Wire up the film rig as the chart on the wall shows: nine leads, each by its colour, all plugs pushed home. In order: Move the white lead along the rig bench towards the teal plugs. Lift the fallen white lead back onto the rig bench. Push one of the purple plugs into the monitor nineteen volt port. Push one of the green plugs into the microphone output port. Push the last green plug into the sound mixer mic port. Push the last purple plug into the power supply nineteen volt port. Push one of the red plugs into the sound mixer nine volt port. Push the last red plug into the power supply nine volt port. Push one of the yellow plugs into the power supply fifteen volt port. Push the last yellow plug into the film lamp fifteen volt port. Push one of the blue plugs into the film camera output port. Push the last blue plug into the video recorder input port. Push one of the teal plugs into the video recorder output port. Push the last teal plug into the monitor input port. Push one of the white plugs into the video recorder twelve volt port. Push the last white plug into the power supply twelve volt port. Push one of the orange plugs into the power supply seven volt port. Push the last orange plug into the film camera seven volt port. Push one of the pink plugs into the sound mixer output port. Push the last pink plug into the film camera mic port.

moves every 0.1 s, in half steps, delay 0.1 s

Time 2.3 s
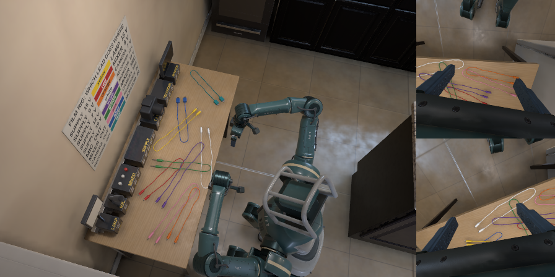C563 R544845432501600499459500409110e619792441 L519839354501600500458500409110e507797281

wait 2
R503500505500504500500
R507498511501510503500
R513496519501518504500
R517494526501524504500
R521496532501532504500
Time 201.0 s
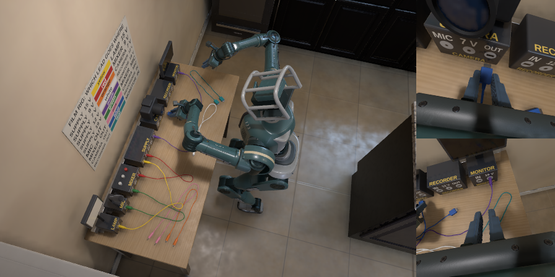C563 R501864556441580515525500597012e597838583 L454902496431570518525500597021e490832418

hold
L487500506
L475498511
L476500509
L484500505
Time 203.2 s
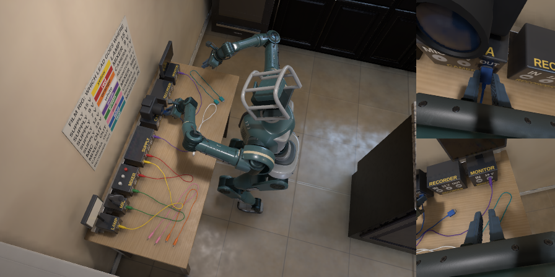C563 R501864556442580515525500597012e597838583 L447902499432571518526500597021e490834419

hold
hold
L503498499
L518482495500502500500e502478494
L536466493500504500500
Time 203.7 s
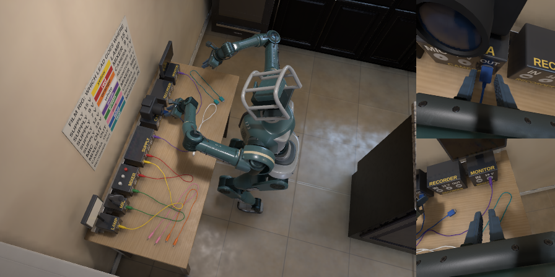C563 R501864556442580515525500597012e597838583 L448902499432571518525500597034e490834419

L551458493500514500500
L555460499500526500500
L546472507500534500500
L536486512500536500531
L527496515500538500500
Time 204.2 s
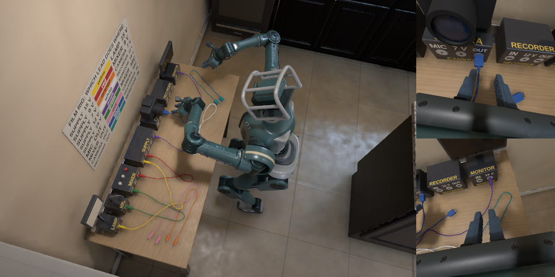C563 R501864556441580515525500597012e597838583 L460892498437571531544500590034e490825412

L522498516500538500500e497492476
L518502514498536499500
L518504514498536499500
L518506514500536500500
L518504514500536500500
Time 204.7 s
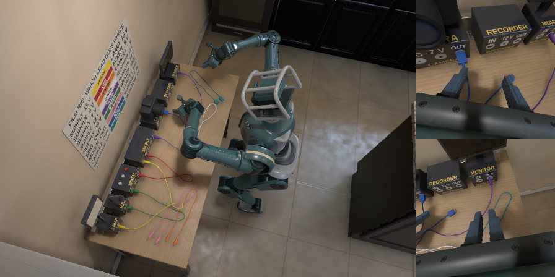C563 R501864556442580515525500597012e597838583 L466892503451571550571500570065e489824406

L518504514500536500500e499496483
L520504515500536500500e501492490
L521504513500536500500e502490494
L521504513500538500500
L519506513500538500500
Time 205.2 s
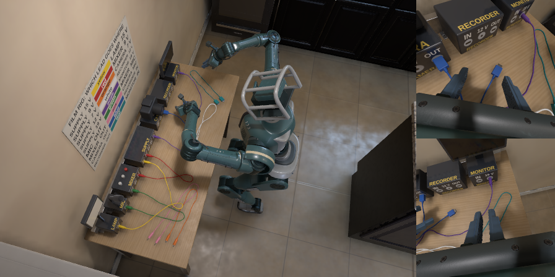C563 R501864556441580515525500597012e597838583 L471893506470571564590500543065e489823403

L519506513500536500500
L518502510500532500500
L514500509500526500500
L509500505500516500500
L504500501
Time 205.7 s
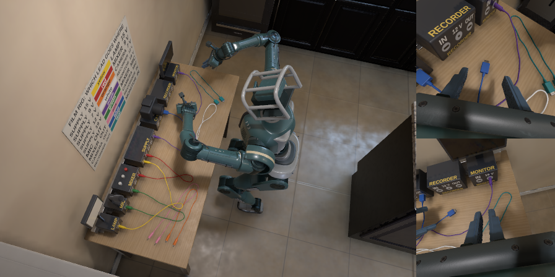C563 R501864556442580515525500597012e597838583 L475894509489571570599500516065e489823403

hold
hold
L498516512500500500471
L495534528500502500500
L494548538
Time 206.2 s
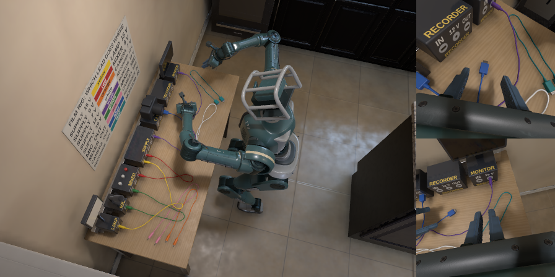C563 R501864556441580515525500597012e597838583 L475896511490571570599500514055e488825403

L493550540500502500500
L493548534500502500500
L496544524
L498536514e503518522
L499526508
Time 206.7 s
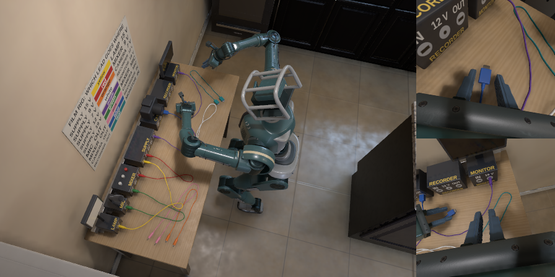C563 R501864556442580515525500597012e597838583 L474909519491571570599500513036e488836413

L499514504
hold
hold
L499502502
L499500502498500499464
hold
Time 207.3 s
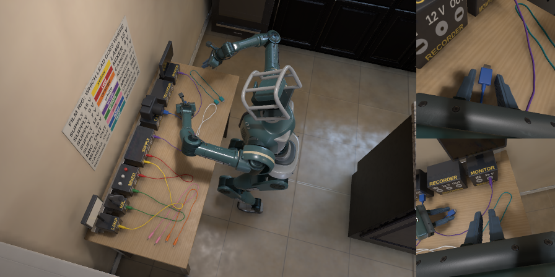C563 R501864556441580515525500597012e597838583 L474911520491571570599500513036e488837415

L499498502500500500500
hold
hold
hold
L500496500
L500474500
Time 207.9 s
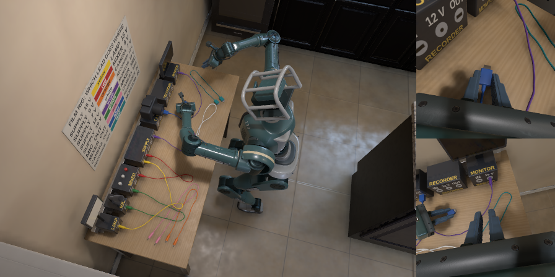C563 R501864556442580515525500597012e597838583 L474910520491571570599500513021e488838415

L500450500500496500500
L497434497500486500500
L497434497500476500500
L495450496500470500500e523430514
L495470496500466500500e513466511
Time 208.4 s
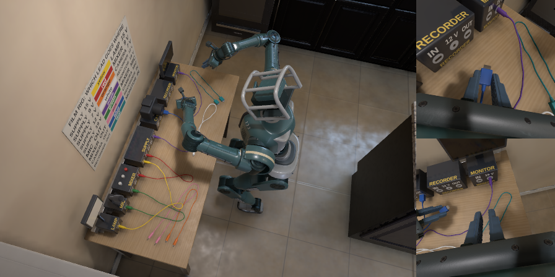C563 R501864556441580515525500597012e597838583 L473897520483571569597500525021e490825415

L493486496500462500500
L493494496500462500500
L493498496500464500500
L491500495500464500500
L494502494502462501500
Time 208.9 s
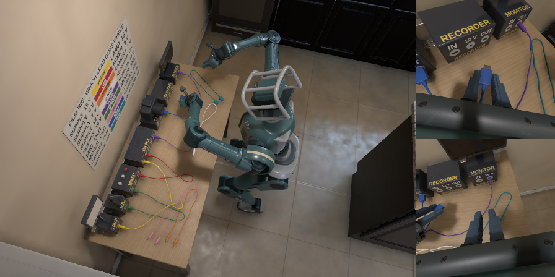C563 R501864556442580515525500597012e597838583 L472894519463571560586500552021e493821418

L494502492502462501500
L496502492500464500500e512498529
L494502494500464500500
L494502494500464500500
L492504493501464498500
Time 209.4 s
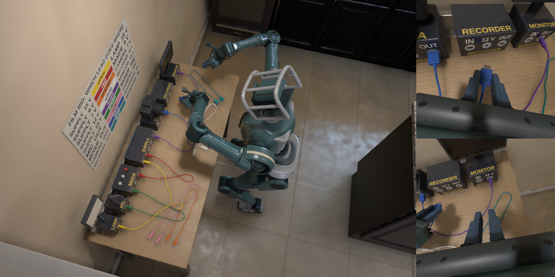C563 R501864556441580515525500597012e597838583 L470894517444570543561500579021e495822425

L492506493500464500500
L487510496500464500500
L475518498500464500500
L464526501500468500500
L460530506500480500500e501548521
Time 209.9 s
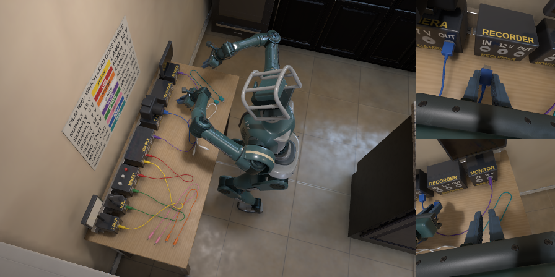C563 R501864556442580515525500597012e597838583 L465897515433571523532500595021e498826434

L462530507500490500500e497546510
L475520505
hold
hold
hold
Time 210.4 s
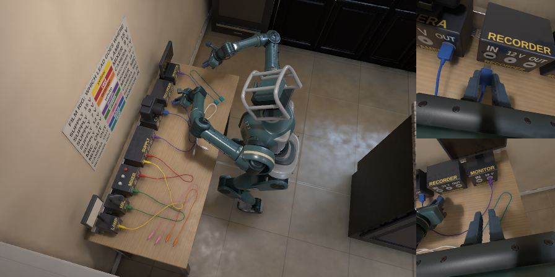C563 R501864556442580515525500597012e597838583 L459902517431571518525500597021e498834437

L491498503
L484498505500498500500
L481500506
L483500507
L484500505
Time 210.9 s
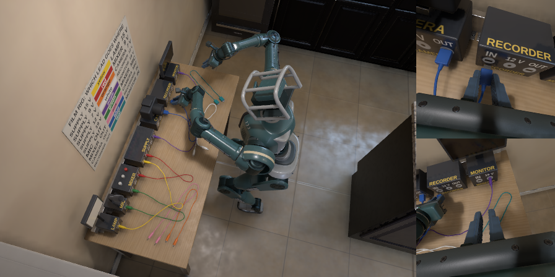C563 R501864556442580515525500597012e597838583 L456902518431571517524500597021e499835438

L486500504
L484500505
L479500506
L475498506501500503500
L470498507503500505500
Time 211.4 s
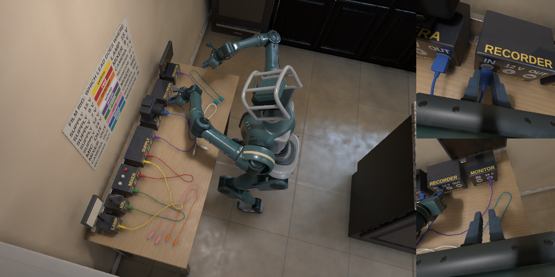C563 R502864556441580515525500597012e597838583 L453902518432571517524500597021e499837439

L473498506502500507500
hold
hold
L484498503
L491498501503500503500
L496498501502500501500
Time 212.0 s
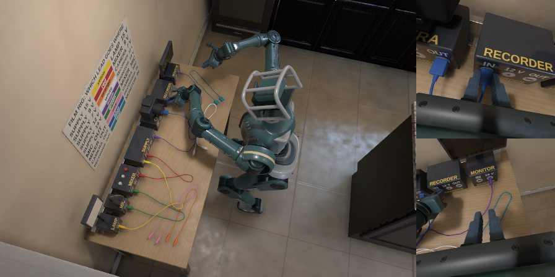C563 R502864556441580515525500597012e597838583 L451902519431571517524501597021e499838440

L503498499
hold
hold
L503498499
hold
L503498499500498500513
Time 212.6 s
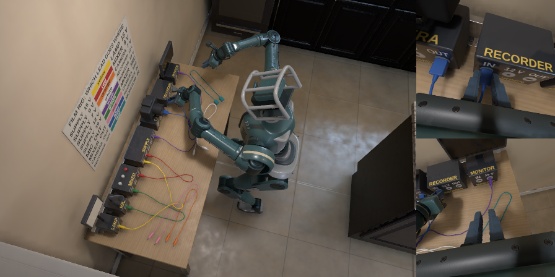C563 R501864556442580515525500597012e597838583 L451902519431571518525500597021e499837439

hold
R500500500500498500540 L507494498
R501504496502490501540 L520480492
R501508492502482501540 L537462483
R502512488499472502540 L547446460
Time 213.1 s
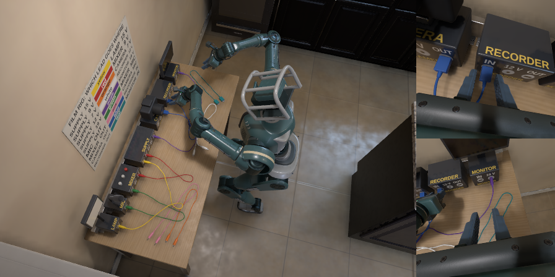C563 R501864555441579513521500598029e598838583 L454899518431570517524500597034e499836438

R502514488499466502500 L544442436499500497500
R502516486501464503500 L529450413
R503516484501462503500 L513462397499500496500e478444407
R503516484499462502500 L500470391499500496500e480452399
R504516487499462502500 L498474390497500495478e486462394
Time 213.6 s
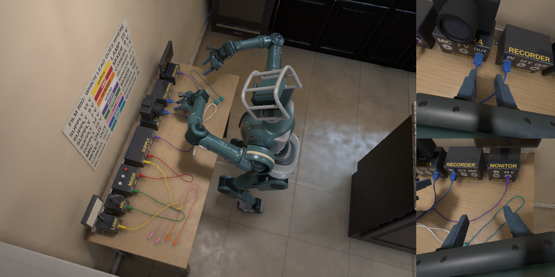C563 R502868552438578496493500600065e603842583 L462887500432571517524500597034e494820421

R504516487499464502500 L496478389497500495500e491470392
R505516485499464502500 L495478387497500495500e499474388
R505514485499462502500 L495476387e507478387
R505516485499462502500 L496476389497500495500e514484385
R505516485499462502500 L496476389e523490385
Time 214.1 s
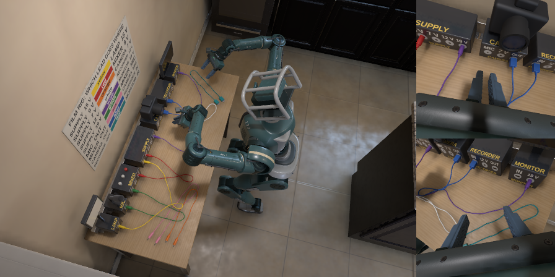C563 R503872548443577472457500590065e606844583 L462880469435574517525500597012e493812392

R507516485499462502500 L494476389e531494384
R507516485500462500500 L496478389499500496500e540502383
R506516487500462500500 L496476389497500495500
R507516485499462502500 L496476389497500495500
R509516486499464502500 L496476389
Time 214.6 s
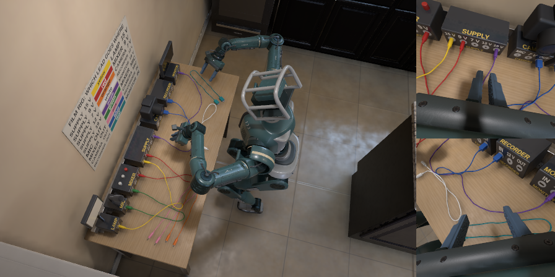C563 R505877544455576453428500570065e604844583 L461873439438577516525500597012e502812361

R508516488499464502500 L497476392499498496500e568534400
R508514488499462502500 L497476392e574540408
R508516488497462501500 L495476391497500497500
R508516488498462499500 L497478392497500497500
R508516488500462500500e468486500 L497478400499500496500
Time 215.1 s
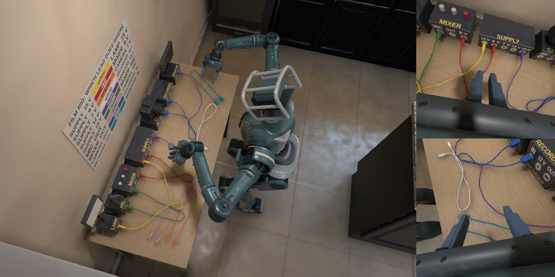C563 R507880541470575441411500545065e598842584 L460867413440578516525500597012e520823334

R510516489499464502500e466484500 L496480415499500497500
R510514489497464501500 L498488449
R509516490498462499500
R509518490498462499500
R509516490498464499500
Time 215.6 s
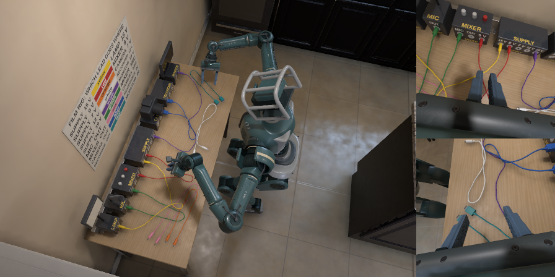C563 R510884538492573433401500512065e589839584 L460864396441580516525500597012e532835325

R509514490498464499500 L500500500
R509516490500462500500
R509518490500462500500
R511516493498464499500
R511516493498464499500
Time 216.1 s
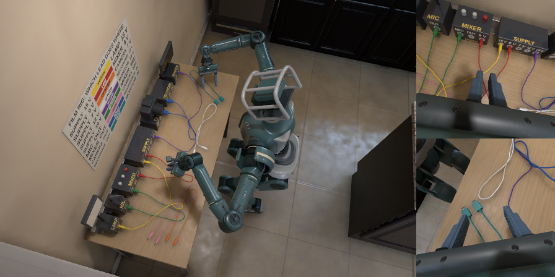C563 R512889535515573433402500478065e578838582 L460864396441580515525500597012e532834325

R511516493498462499500
R508516494498462499500e454494487
R508514494499464497500
R508512494501468498500
R508512496500474500500
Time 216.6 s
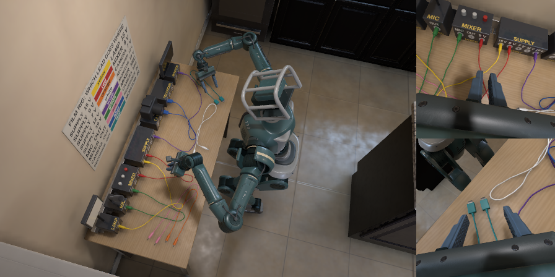C563 R515893534538571440415500447065e566838580 L460863396441580515525500597012e532834325

R503506499500484500500
R500502500
hold
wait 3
R502500501
hold
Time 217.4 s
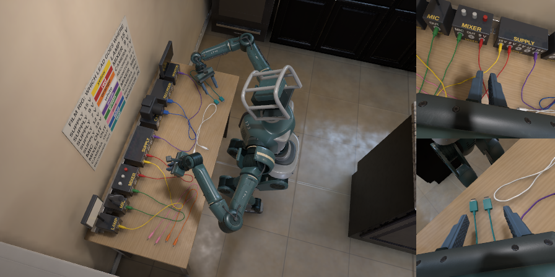C563 R516894533545571446423500436065e562838578 L460864396441580515525500597012e532834325

hold
hold
R510514489500500500471
R519530475
R524544466
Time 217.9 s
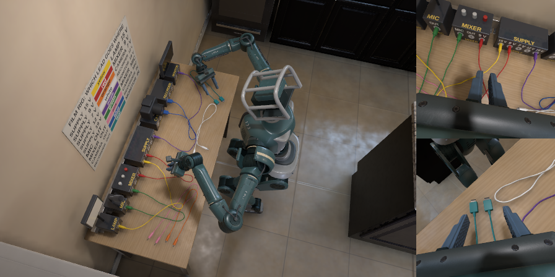C563 R516895533545571446423500436063e563839578 L460864396441580515525500597012e532834325

R524550464500502500500
R523550468
R519546475
R511538485
R507530492e498506499
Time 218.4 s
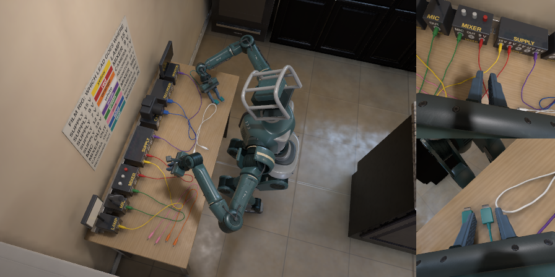C563 R522907524545571445423500437036e564843579 L460864396441580515525500597012e532834325

R508532494e500506500
R510532495e502508501
Re504508501 L499500502
hold
hold
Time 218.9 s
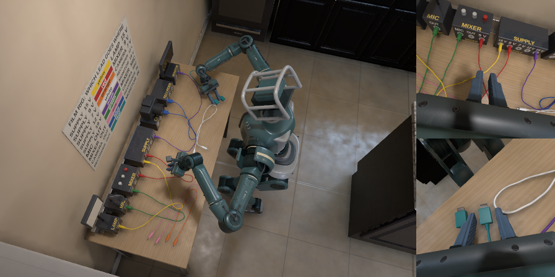C563 R523910523545571445422500437035e563843579 L460864396441580515525500597012e532835325

R507504498500500500465
R507498498
hold
R503492499
R498470499
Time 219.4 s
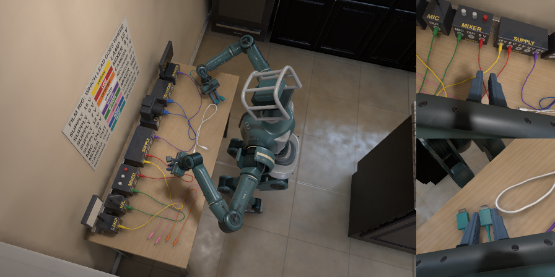C563 R524910523545571445422500437021e564843579 L460864396441580515525500597012e532835325

R496444501499504502500
R489428501499516502500
R481424500500526500500
R475440500498534499500
R473460500498536499500
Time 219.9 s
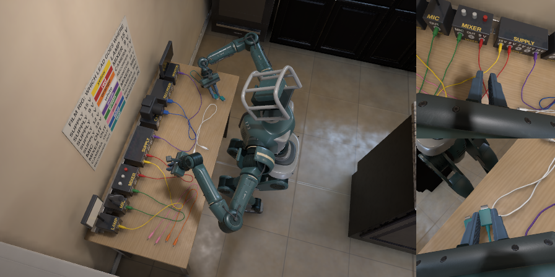C563 R521894523537571440415500448020e569840580 L460864396441580515525500597012e532835325

R473476500498538499500e525494506
R472484501500538500500e523494506
R472490501500538500500e528494505
R472492503500538500500
R472492503500538500500
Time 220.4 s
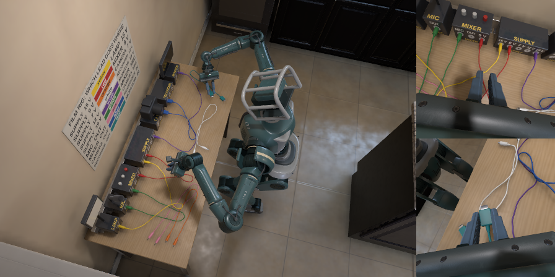C563 R513889523514571431402500480020e576838582 L460864396441580515525500597012e532834325

R472492503499538502500
R472496503499538502500
R472496503500538500500
R473496504500538500500
R473496506500538500500
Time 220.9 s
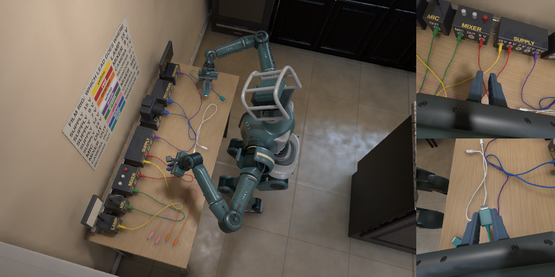C563 R506887524492571430401500511020e583839583 L460864396441580515525500597012e532835325

R473496506500538500500
R473498506500538500500
R473500506499538502500
R472502508499538502500
R472502508500538500500e506492500
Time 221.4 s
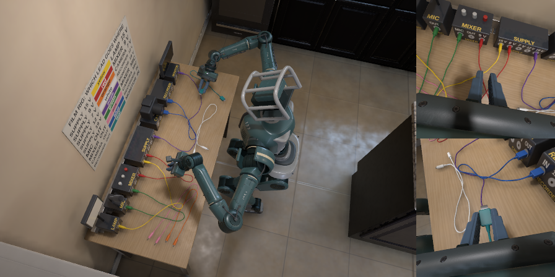C563 R498887526465570438412499548021e588840584 L460864396441580515525500597012e532835325

R474502508500538500500
R474502508500538500500
R474504510500538500500
R474504510500538500500
R474504508500538500500
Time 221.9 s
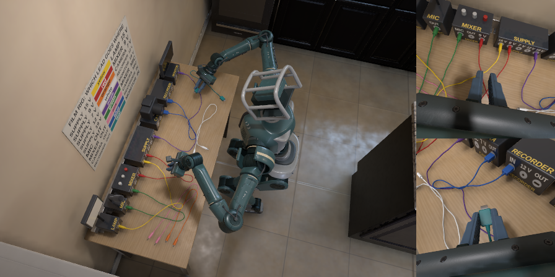C563 R492887528448571452431499573021e589838584 L460864396441580515525500597012e532834325

R476506509498538499500
R476506509498538499500
R475508511500540500500e476484496
R475508511500540500500e468482494
R475508511500538500500
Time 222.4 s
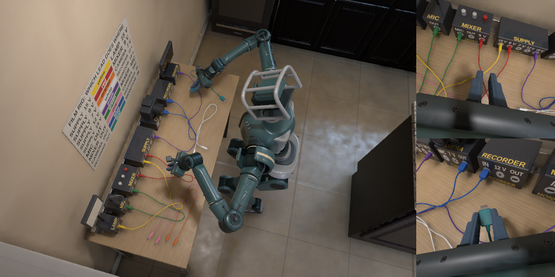C563 R485889530434571474463500593021e585836583 L460864396441580515525500597012e532834325

R477512512500538500500
R477512512500538500500
R475512511500540500500
R473514512499540502500
R470518513499538502500
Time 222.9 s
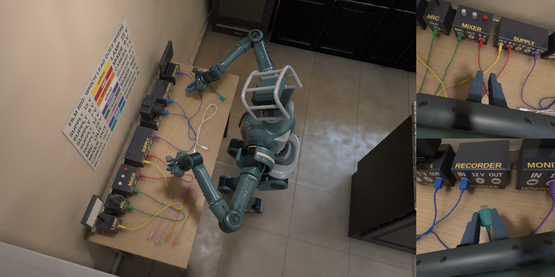C563 R478892533429571499498499600021e574834581 L460864396441580515525500597012e532834325

R461526517497538501500e435500479
R450534517498536499500
R448536517500524500500 L500502500501500498500
R455534515
R474520508500502500500
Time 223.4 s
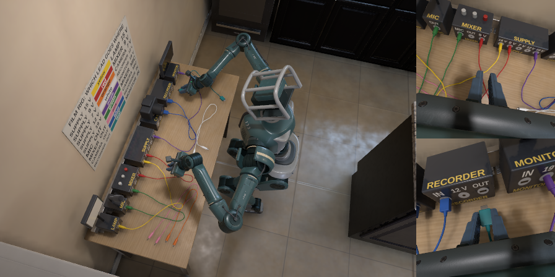C563 R467900537431571518525500597021e558836576 L460864396442580516525499597012e532834325

L500498500
hold
R500500500
hold
R493496502500502500500
R486494504500504500500
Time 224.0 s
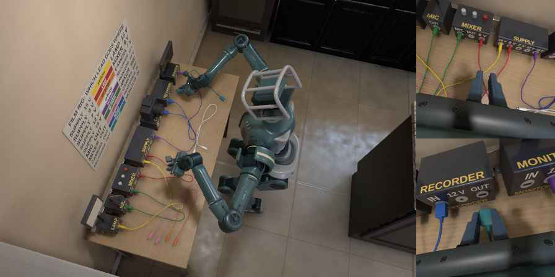C563 R465902538432571518526500597021e555837575 L460864396442580515525500597012e532834325

R481494506500504500500
R481496506
R484498505
R484500503
R484500503e490492492
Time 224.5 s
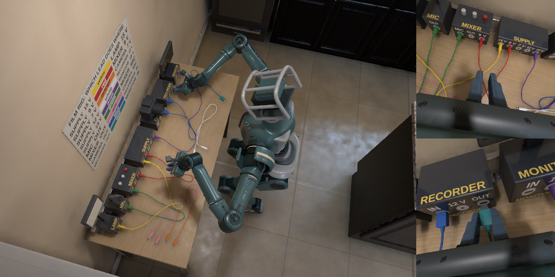C563 R460901539432571520528500596021e553837573 L460864396442580515525500597012e532834325

R484500505
R488498505
R491494503501502503500
hold
hold
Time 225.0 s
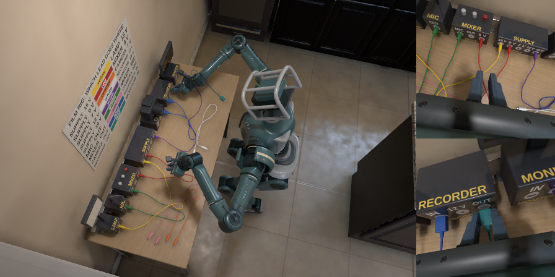C563 R458902540433572519528500596021e551836572 L460863396442580516525500597012e532834325

R488494505501500504500
R483494507500500506500
R477494507502500507500
R474494508
R476494509502500507500
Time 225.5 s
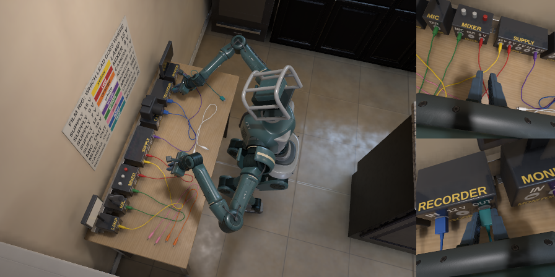C563 R458902540433571520528500596021e551836572 L460863396442580516525500597012e532834325

hold
hold
hold
R488494505
R493496502501500503500
R497496501
